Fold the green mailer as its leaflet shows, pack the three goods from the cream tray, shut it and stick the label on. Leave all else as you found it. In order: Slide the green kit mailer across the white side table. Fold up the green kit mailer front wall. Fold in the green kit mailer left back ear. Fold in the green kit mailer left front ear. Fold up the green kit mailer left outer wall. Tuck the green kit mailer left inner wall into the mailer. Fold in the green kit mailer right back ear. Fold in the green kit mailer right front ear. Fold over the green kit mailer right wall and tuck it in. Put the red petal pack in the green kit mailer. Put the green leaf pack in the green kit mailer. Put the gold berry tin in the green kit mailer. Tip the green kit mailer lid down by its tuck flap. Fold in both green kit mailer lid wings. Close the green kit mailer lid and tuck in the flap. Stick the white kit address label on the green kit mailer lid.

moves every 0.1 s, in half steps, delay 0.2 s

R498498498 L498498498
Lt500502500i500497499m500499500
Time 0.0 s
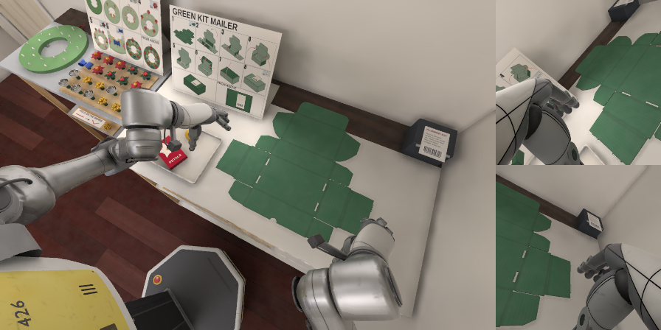C565 R554643266500600500576500565104t509490633i525612635m507613635r489613631e547627168 L463640338500600500424500435104t509510633i525388635m506387635r489387631e384653329

Lt499509497i500488495m500493497r500497499
Lt498519490i500479487m500484490r500492495
Lt498524486i500476481m500477484r500482488
Lt498519487i500482483m500479483r500475482
Lt499511491i500491490m500489489r500483486
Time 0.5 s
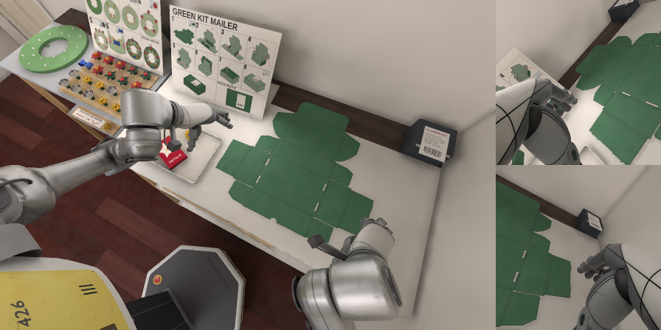C565 R554643265500600500576500565104t509490633i525612635m507613635r489613631e547627168 L463640338500600500424500435104t508520629i525376630m507380631r489383630e384653329

Li500496495m500493492
Lr500495494
Lm500498498
Rt500498500i500503499m500501500
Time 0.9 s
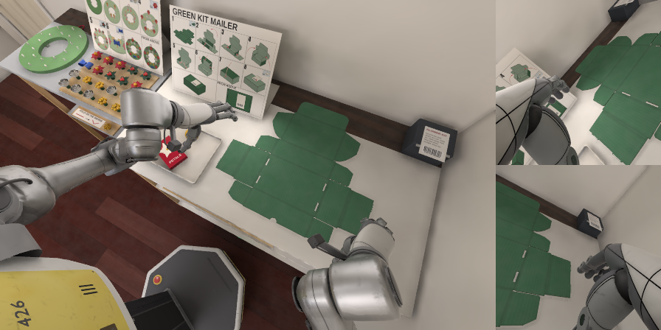C565 R554643265500600500576500565104t509490633i525612635m507613635r489613631e547627168 L463640338500600500424500435104t506539616i525358613m507360614r489361612e384653329

Rt499491496i500512494m500507496r500503498 Lt500501499
Rt498481490i500522486m500514491r500512493
Rt498476485i500525480m500521485r500520487
Rt498481487i500517484m500519484r500520485
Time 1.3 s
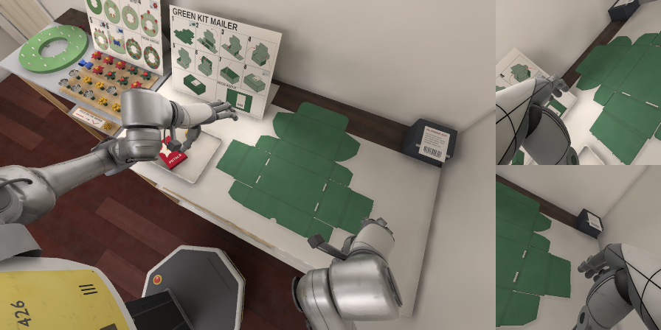C565 R554643265500600500576500565104t508487632i525616633m507615634r489614631e547627168 L463640338500600500424500435104t506539615i525357612m507357612r489357608e384653329

Rt499489491i500509489r500517485
Ri500504495m500509492r500510490
Rr500506494
hold
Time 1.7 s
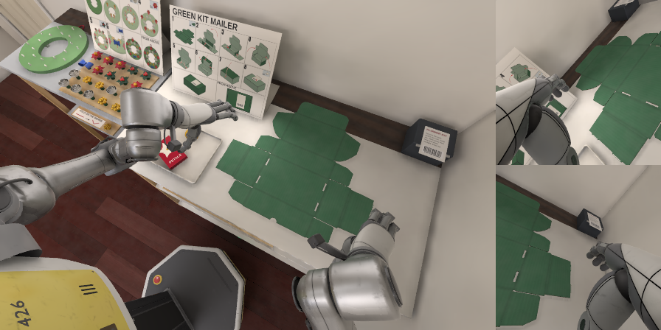C565 R554643265500600500576500565104t506462616i525640614m507637617r489637614e547627168 L463640338500600500424500435104t506539615i525357612m507357612r489357608e384653329

R498494498 L498496498
R498486498e500488502 L498486498e500486500
R500472500e500474502 L500472500e500472500
R498460500e500462502 L498460498e502460500
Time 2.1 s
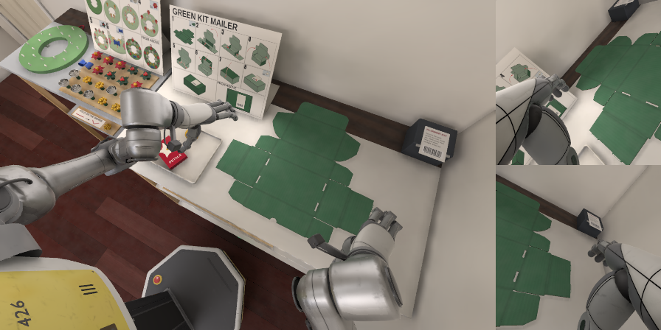C565 R554642265500600500576500565104t506461615i525642611m507643612r488643608e547627168 L463640338500600500424500435104t506539615i525357612m507357612r489357608e384653329

R498450498e502456504 L498450498e506456503
R498444498e502452504 L498444498e511452505
R498450498e502454504 L498452498e504454504
R498456498e500458502 L498458498e500458502
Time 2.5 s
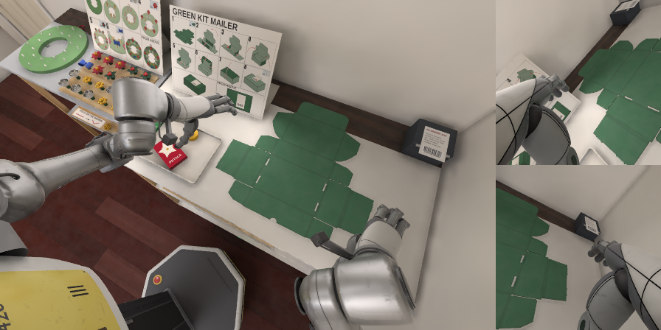C565 R554633266500600500576500565104t506461615i525642611m507643612r488643608e547617168 L463630338500600500424500435104t506539615i525357612m507357612r489357608e385643329

R498458498e500460502 L498458498e502460500
R500456498e500460502 L498456498e502458500
R500458498e500458502 L498456498e502458500
R498458498e500458502 L498458498e500458500
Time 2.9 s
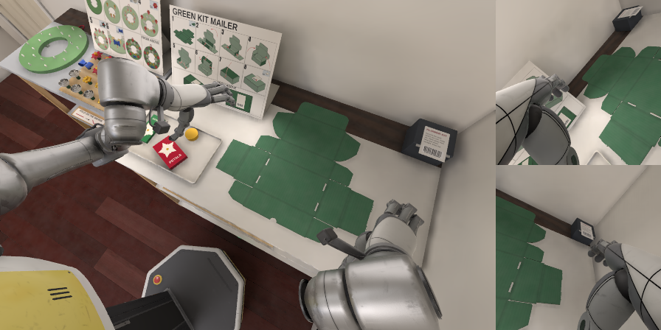C565 R554623266500600500576500565104t506461615i525642611m507643612r488643608e547608168 L463621338500600500424500435104t506539615i525357612m507357612r489357608e385634330

R498458498e500460502 L500460498e500458500
R498456500e500460502 L500458500e502458502
R498458500e500460502 L498456500e502458500
R498458498e500458502 L498458498e500458500
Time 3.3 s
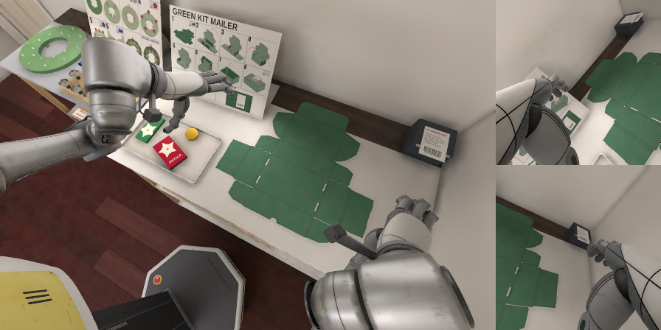C565 R554616265500600500576500565104t506461615i525642611m507643612r488643608e547601168 L463613338500600500424500435104t506539615i525357612m507357612r489357608e385627330

R498458498e500460502 L498458498e500458500
R498462498e498462500 L498462498e496460498
R498474498e496468498 L498472498e491466493
R498488498
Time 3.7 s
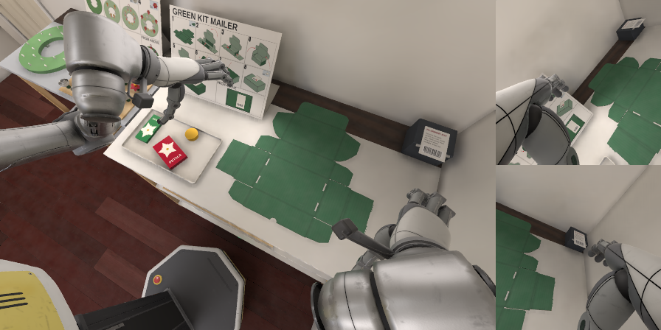C565 R554607266500600500576500565104t506461615i525642611m507643612r488643608e547592168 L463604338500600500424500435104t506539615i525357612m507357612r489357608e385618330

L498496498
hold
hold
hold
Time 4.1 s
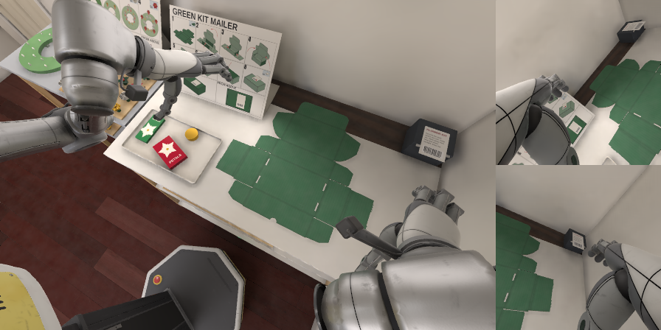C565 R554604265500600500576500565104t506461615i525642611m507643612r488643608e547588167 L463601338500600500424500435104t506539615i525357612m507357612r489357608e384614328

R498496498
R506498501
R527502510502500498500e489518513
R560512517502500496500e474544526
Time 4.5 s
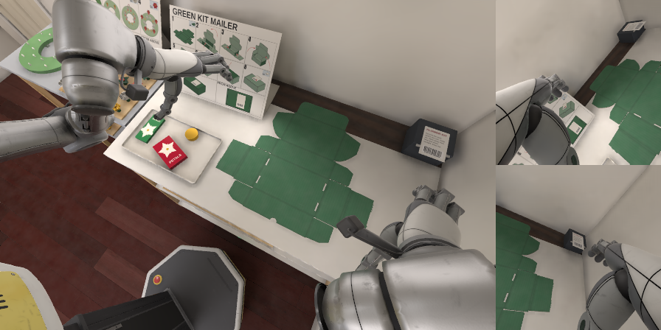C565 R554604266500600500576500565104t506461615i525642611m507643612r488643608e547588168 L463601338500600500424500435104t506539615i525357612m507357612r489357608e384614329

R590532518497500494500e461564538
R607556506494502497500e450574545
R609580488490502499500e440576546
R592598470488502499500e435572540
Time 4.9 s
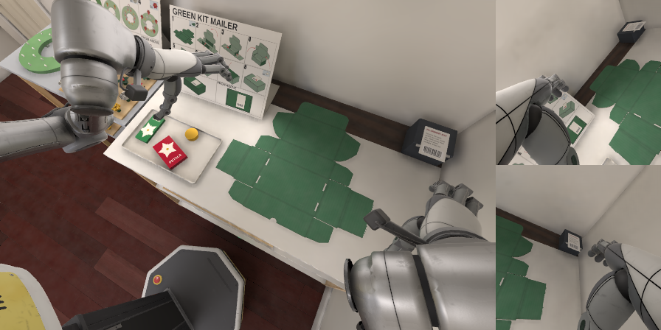C565 R566607269502600500575499566104t506461615i525642611m507643612r488643608e542595172 L463601338500600500424500435104t506539615i525357612m507357612r489357608e384614329

R565598462486502501500e441558534
R537576466488500501500e458538524
R516540480e477520514
R503512492498500498500
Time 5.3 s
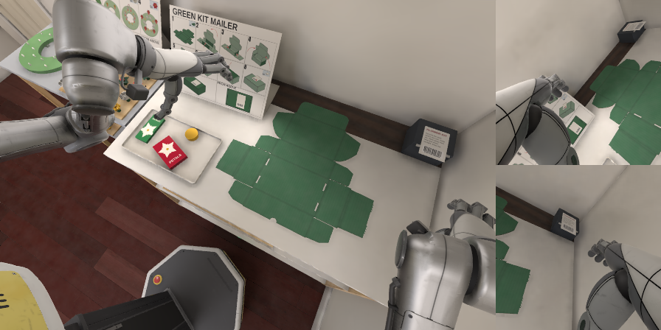C565 R586626264499600491576507565104t506461615i525642611m507643612r488643608e530610181 L463601338500600500424500435104t506539615i525357612m507357612r489357608e384614329

hold
hold
hold
hold
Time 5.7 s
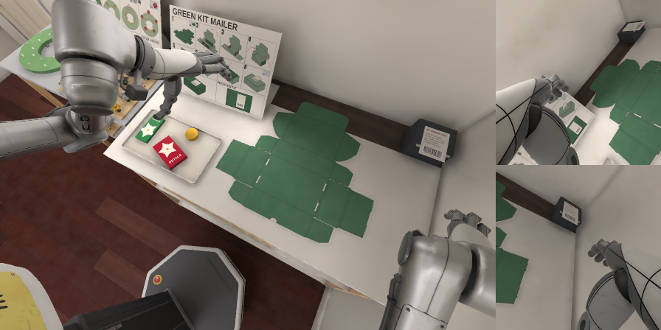C565 R588631261499599488576509565104t506461615i525642611m507643612r488643608e527612182 L463601338500600500424500435104t506539615i525357612m507357612r489357608e384614329

hold
R496496496
hold
hold
hold
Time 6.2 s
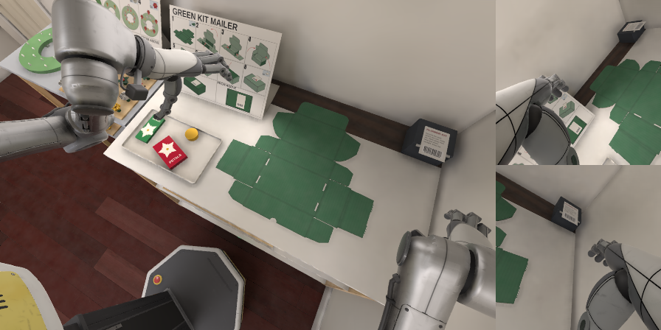C565 R588631261499599488576509565104t506461615i525642611m507643612r488643608e527612182 L463601338500600500424500435104t506539615i525357612m507357612r489357608e384614329

B500498504
B499492515
B498483531
B497475547
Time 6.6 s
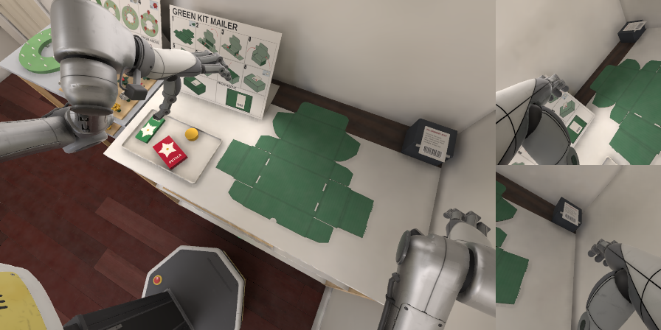C565 R588631262499599488575509565104t506461615i525642611m507643612r488643608e527612182 L462601338500600500425500434104t506539615i525357612m507357612r489357608e384614328

B496469558
B496465565
B497464569
R500500500 B497465567
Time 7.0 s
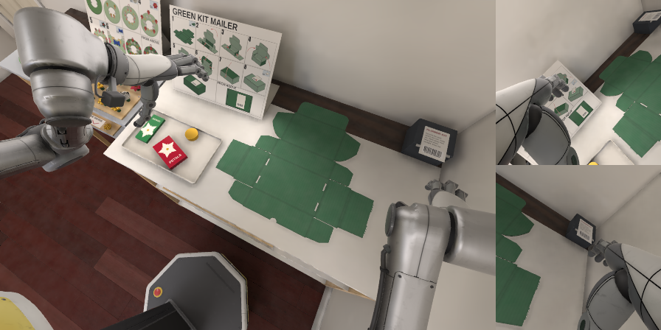C565 R585631278501599488565509576104t506461615i525642611m507643612r488643608e535613189 L449601335500600500435500424104t506539615i525357612m507357612r489357608e374614316

B497468560
B497474549
B498482535
B499490519
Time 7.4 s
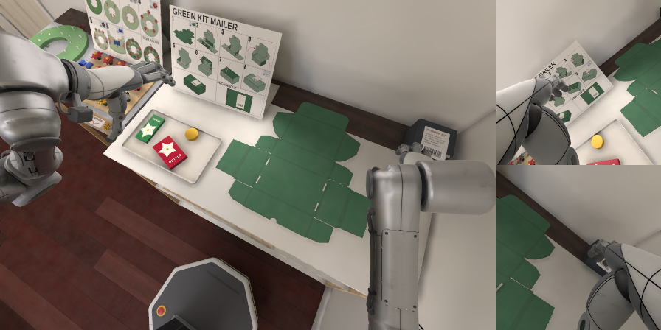C565 R577631300503599488548509587104t506461615i525642611m507643612r488643608e547612205 L433601328500600500452500412104t506539615i525357612m507357612r489357608e362614292

hold
hold
hold
hold
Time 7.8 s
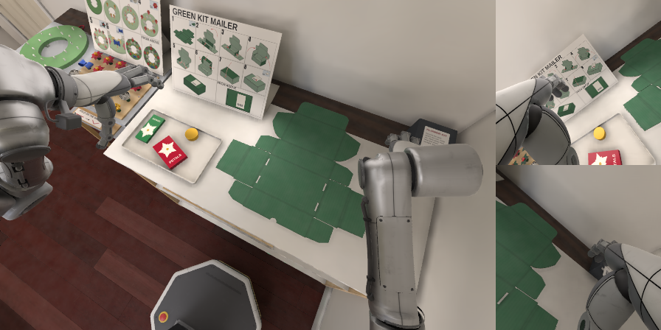C565 R575631304504599488545509589104t506461615i525642611m507643612r488643608e549612207 L430601327500600500455500410104t506539615i525357612m507357612r489357608e360614288

hold
hold
hold
hold
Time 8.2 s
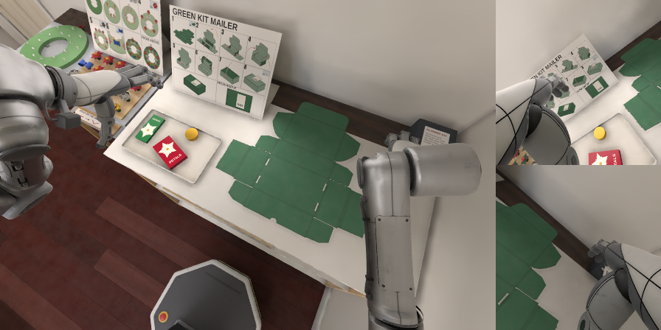C565 R575631304504599488545509589104t506461615i525642611m507643612r488643608e549612207 L430601327500600500455500410104t506539615i525357612m507357612r489357608e360614288

R498504498i500500501m500499501 L502504500r500501501
R500536496t500502501i500496504m500496504r500496504 L527526510500500502500t500499501i500504504m500504504r500504504
R499574494t501506504i500492507m500492507r500493507 L554552519t501495503i500508507m500507507r500507507
R501592494500502500500t501508507i500490509m500490509r500490509 L568566524498500504500t501492507i500510509m500510509r500510509
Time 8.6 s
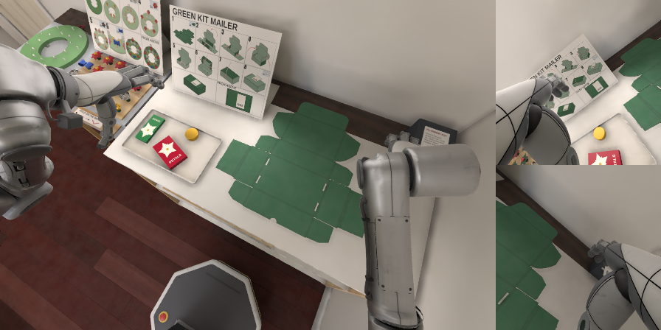C565 R575632304504599488545509589104t506461615i525643612m507642613r488643608e549613207 L430602327500600500455500410104t506539615i525357612m507358612r489357609e360614288

R501592494t501510509i500490509m500489509r500490509 L568568524498500504500t501489509i500511509m500510509r500511509
R499590494t501512508i500489509m500489509r500489509 L568568524t501489508i500511509m500511509r500511509
R497586494t501511505i500489508m500489508r500489508 L566568524500500502500t501489505i500511508m500511508r500510508
R498580496t501509503i500489507m500490507r500489508 L566566524500500504500t501491504i500511508m500511508r500510507
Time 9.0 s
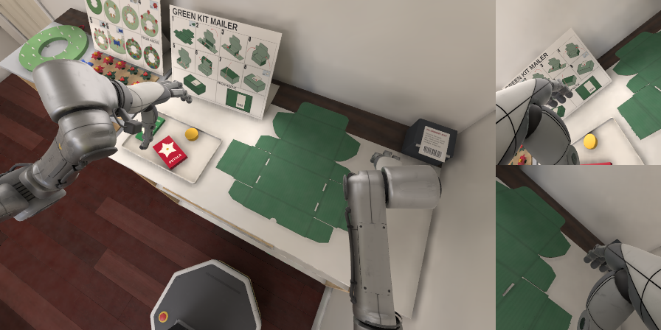C565 R575652303503599488546510588104t507471624i525631623m507630624r489631619e544617203 L445616333496600498456497410104t507529623i525370623m507369623r489369620e367616287

R500572496i500489507m500490506r500489507 L566566524i500511507m500511507r500511507
R498544498t500503500i500489506m500489505r500489505 L566568524500502502500t500497501i500511506m500511505r500511505
R498514498t500503502i500489504m500489503r500489503 L566568524500502502500t500497501i500511503m500511502r500511503
Rt501507504i500489501m500489501r500489501 L566568524500500502500t501494503i500511502m500511501r500511501
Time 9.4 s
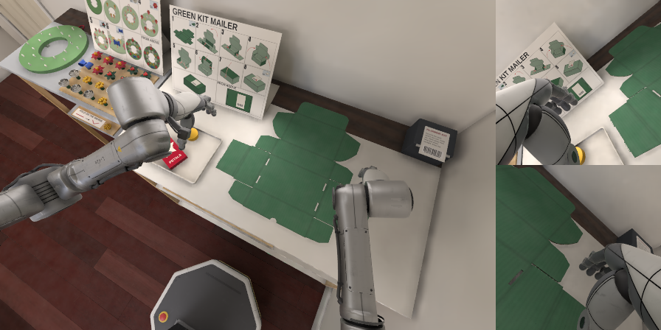C565 R575669303503599487546510588104t508483629i525617633m507617633r489617630e540621202 L459631338493600497456495411104t508518629i525384633m507384634r489383629e377618287

Rt501510504i500490500m500489500r500490500 L566566524500500502500i500510500m500510500r500510500
Rt501511503i500491500m500490500r500490500 L566566524500500502500t501494503i500509500m500506500r500510500
Rt501509501i500495500m500495500r500495500 L564568524500500502500t501493502i500504500m500505500r500506500e557490509
Rt501506500i500496500m500497500r500496500 L556570521t501490501i500504500m500505500r500504500
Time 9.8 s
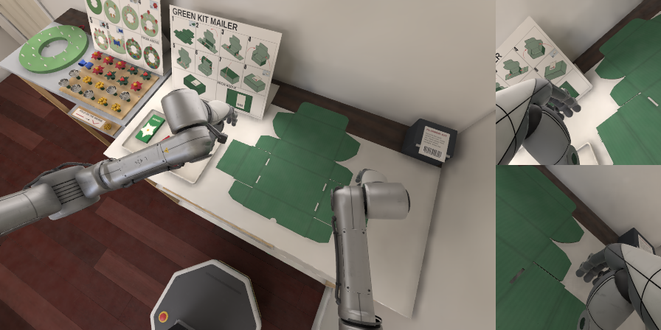C565 R575669303504599488546509588095t509491633i525602635m506602635r489603631e539621201 L474645344490599496455492411098t509512632i525398636m506397635r489397631e388618288

Rt501505500m500498500 L544572516502500500500t502490501i500502500
Rt501506500 L527576508t502490500
Rt500504501i500498500 L508572501t500496500i500503500m500502500
Rt500510501i500495501m500497500 L498546498t500486501i500509500m500505500
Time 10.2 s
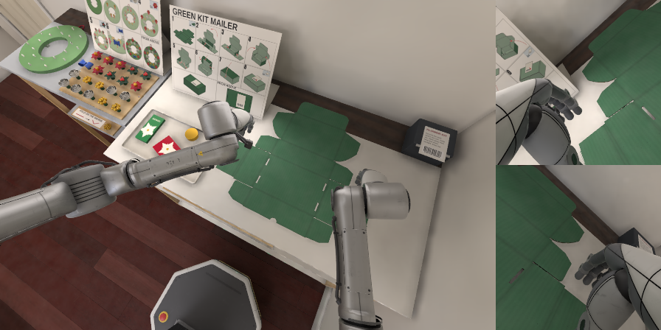C565 R575669303504599488546509588080t510501633i525597635m506597635r489597631e539621201 L486663348488599495456490411080t510499634i525403635m506403635r489402631e401617288

Rt500501500i500500501m500499500 Lt500499500i500499500m500500501
Rt500501500i500502500m500501500 L498500498t500500499
L498498498500500500500i500495500m500498500
Lt500501500
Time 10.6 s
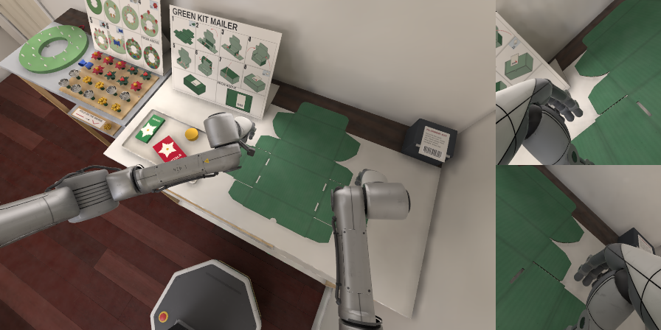C565 R575669303504599488546509588073t511506634i525595636m506595635r489597631e539621201 L486669348489599496455491411071t511492634i525406636m506405636r489403631e401618286

R498500498 L498502498
R498516498 L498518498
R498532498 L500534500
R498532500 L500532500
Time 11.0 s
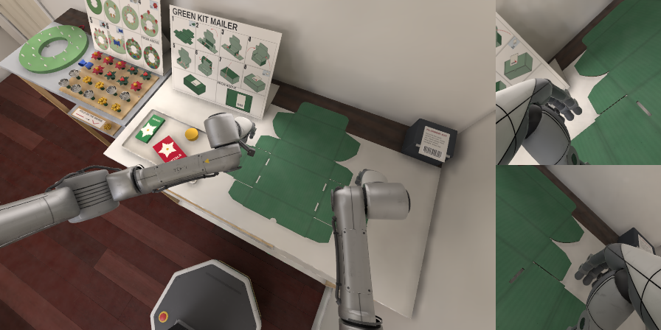C565 R575670303504599488546509588075t511505634i525597635m506597635r489597631e539621201 L486670348488599496455491411075t511495634i525403636m506404635r489403631e401618286

R498520500 L498520498
R498508498
L498500498
hold
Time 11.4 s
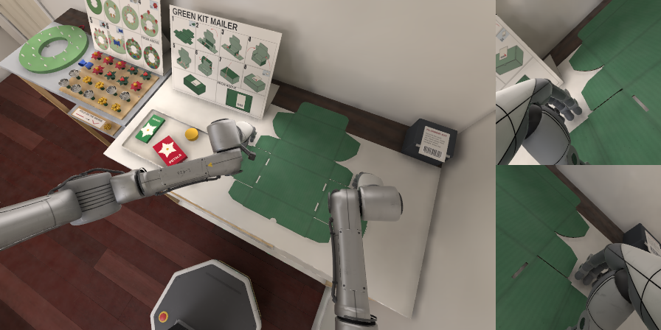C565 R575676303504599488546509588075t511505634i525597635m506597635r489597631e538622202 L486676348488599496456491411075t511495634i525403636m506404635r489403631e403619285

hold
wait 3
R498498500 L496496498
hold
hold
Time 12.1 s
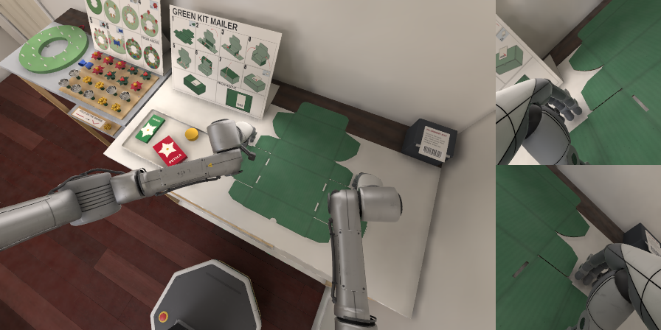C565 R575676303504599488546509588075t511505634i525597635m506597635r489597631e538622201 L486676348488599496455491411075t511495634i525403636m506404635r489403631e403619285

L498498498
hold
R498500498 L498500498
R496504498 L498506498
R496506498 L498506498
L498502498
hold
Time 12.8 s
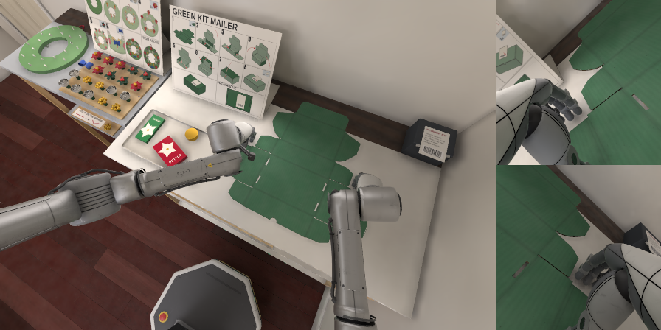C565 R575677303504599488546509588075t511505634i525597635m506597635r489597631e537622202 L486677348488599496456491411075t511495634i525403636m506404635r489403631e403619284

hold
R500506498 L498504498
R500510498 L498508498
Ri501501500
hold
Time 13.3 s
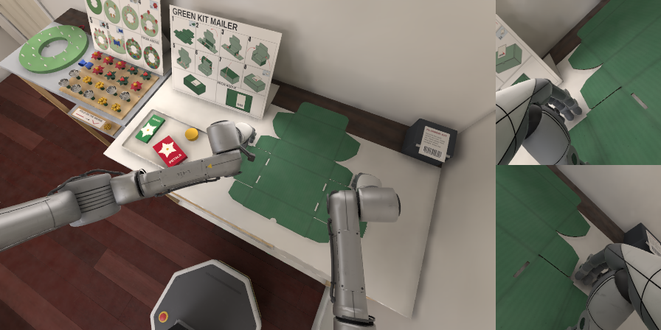C565 R575677303504599489546508589075t511505634i525596635m506597635r489597631e537622202 L486677348489599496455492411075t511495634i524403635m506404635r489403631e403619284

hold
R485508489 L499506486
R474506476 L497504468i501500500e491506493
R468506463 L488504453
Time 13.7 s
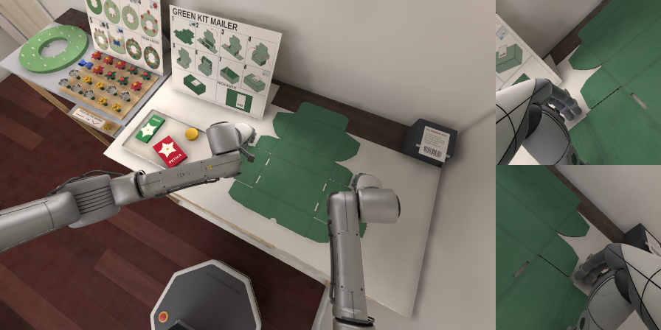C565 R575677303504599490546507589075t511505634i525596635m506597635r489597631e537622202 L486677348489599497455492411075t511495634i524403635m506404635r489403631e403619284

R467506449496500500500 L477504446i502504500
R466504435i501494501 L468502435
R463504429i501493501 L465504427i501505501
R463506427i501492501e490512435 L463504425
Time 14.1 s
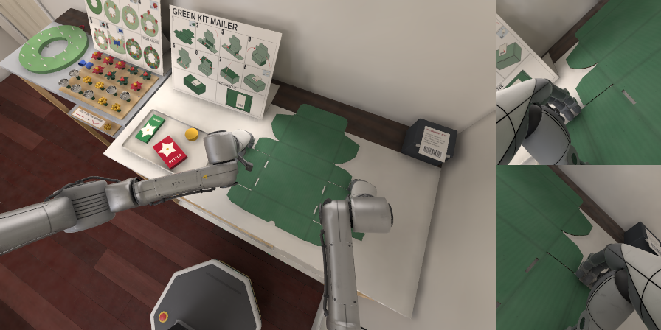C565 R570677297505599490546507588078t511505634i525602635m506597635r489597631e534626194 L484677340489599497456493411076t511495634i525400635m506404635r489403631e398622280

R463506425 L465504427i500503501
R463506425i500493501 L465504429
R463506427i500493501 L463504427e461516463
R463506427i500493501 L463504427i501503500
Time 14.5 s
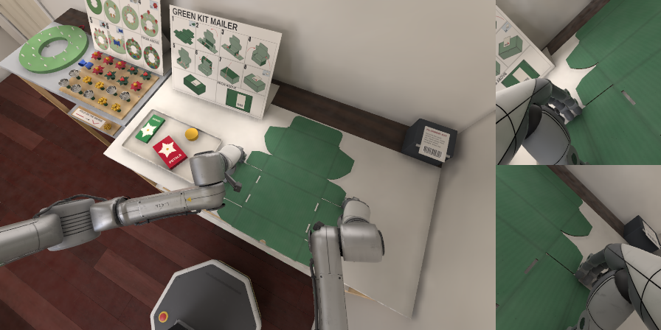C565 R562677280505599490546506588076t511505634i525599635m506597635r489597631e529630175 L476677324489599497456493411075t511495634i525403636m506404635r489403631e386629269

R466506431 L466504433
R473506442 L473504446
R480506458i501494500 L480504460
R490508477 L490504477i500501500
